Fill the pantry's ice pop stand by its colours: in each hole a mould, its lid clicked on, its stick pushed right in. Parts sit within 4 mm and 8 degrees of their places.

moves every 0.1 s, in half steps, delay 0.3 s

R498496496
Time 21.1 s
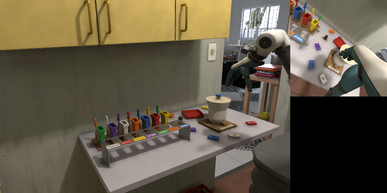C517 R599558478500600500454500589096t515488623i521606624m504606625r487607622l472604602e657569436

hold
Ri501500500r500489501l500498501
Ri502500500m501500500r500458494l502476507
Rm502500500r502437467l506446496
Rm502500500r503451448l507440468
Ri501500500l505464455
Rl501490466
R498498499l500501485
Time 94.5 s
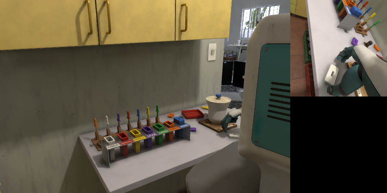C517 R607618494498600500401498515072t515503624i523590625m506590625r490540566l479540559e651549418

R500522500
R500530500500498500500t500505500i501495500m500495500
R500526497t500505500i501495500m500495500
R498516496t500505500i500495500m500495500
R500508497t500505500i500495500m500495500
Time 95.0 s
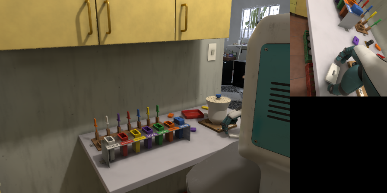C517 R607622494498600500401498515063t515508624i523585625m506585625r490540566l479540559e648553418

Rt500504500i500495500m500495500
Rt500504500i500495500m500496500
Rt500499500i500495500m500501500
Rt501513498i499495499m500495499r500500499l500500499
Rt502528495i499489498m500488497r500500497l500500497
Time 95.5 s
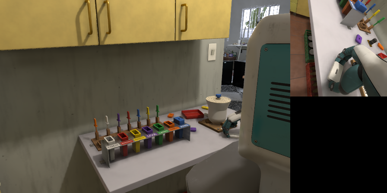C517 R607625494498600500401498515051t515513624i524578625m506578625r490540566l479540559e646555418

R497494497t503538489i498483496m500483495
R495482496t503536490r500500497l501500497
R487468494500502500500t503537490i498480496m499481495r500500497
R471452488501506498500l501501498
R449442480501512498500t503537489r500500497l500500498
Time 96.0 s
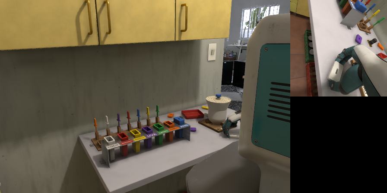C517 R607624494498600500401498515047t515516624i524578625m506578625r490540563l479540556e647555418

R431434476500520500500
R422432471500528500500r500501497l500500498
R419434472500534500500
R418436470500536500500
R419438472500534503500r499501499l500501499
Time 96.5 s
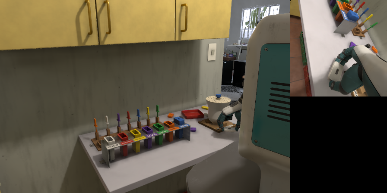C517 R595611490499600501404499527047t515515624i523577625m505577625r490540558l479540553e655543417

R425440474500530503500
R439452480500524503500
R455464485499518502500r500501499l500501499
R475480492500510500500
R490490497500504500500
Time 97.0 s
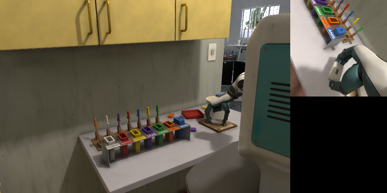C517 R578598484499600501413498550047t515515624i523577625m505577625r490542557l478541552e657537417

hold
hold
hold
hold
B499500504
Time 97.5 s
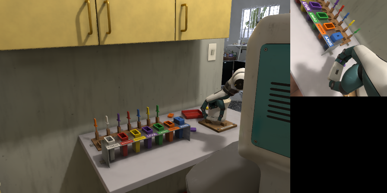C517 R575595483498600501416498554047t515515624i523577625m505577625r490542556l478542551e656542417

B495502516
B488503533
B483504550
B479505561
B477506567
B476506567
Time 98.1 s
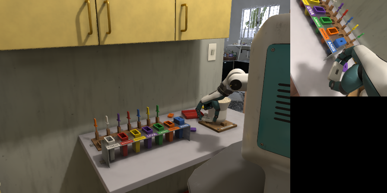C517 R561596479498600501410498544047t515515624i523577625m505577625r490542556l478542551e650541421

B478505563
R498498499 B482504554
B487503540
B493502522
hold
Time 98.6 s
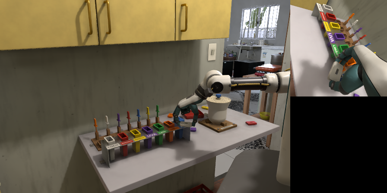C517 R536595466498600501403498525047t515515624i523577625m505577625r490542556l478542551e634542428

hold
hold
hold
hold
hold
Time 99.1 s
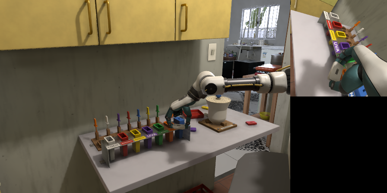C517 R532596463498600500402498521047t515515624i523577625m505577625r490542556l478542551e631542429

R483496496500504500500
R463496495500510500500
R438496490500516500500
R427496488500520500500
R421494486500524500500t502538489r500501500
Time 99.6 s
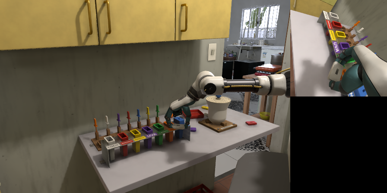C517 R529595463498600500403498524047t515515624i523577625m505577625r490542556l478542551e627552426

R412494486501528498500
R402494483501532498500
R393494481501536498500
R390494481502540501500
R390492481502540501500
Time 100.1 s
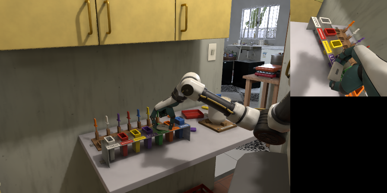C517 R510595460498600500410498543047t514515624i523577625m505577625r490543556l478542551e593581411

R390494481503542500500
R388494481501542498500
R385496482501542498500
R385500482503538500500
R389508483503536500500
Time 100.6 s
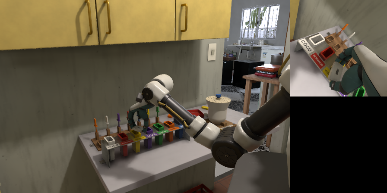C517 R484594456499600500428499570047t514515624i523577625m505577625r490543556l478542551e555582392

R408516485502528501500
R434516489502520501500
R464514493503512503500
R487504497
R498500499502502501500
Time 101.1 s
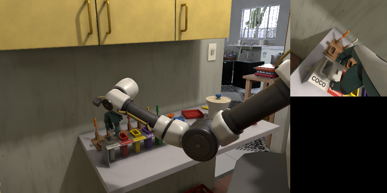C517 R460596453500600501448499586047t514515624i523577625m505577625r490543556l478542551e534569385

hold
hold
R501500498501500498500
R500504500501502498500
R500510497501502498500
R500512497
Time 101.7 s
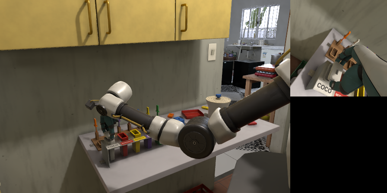C517 R458597453499600502451498587047t514515624i523577625m505577625r490543556l478542551e533568384

R501516496
R501516498
R501510498t504538489
hold
hold
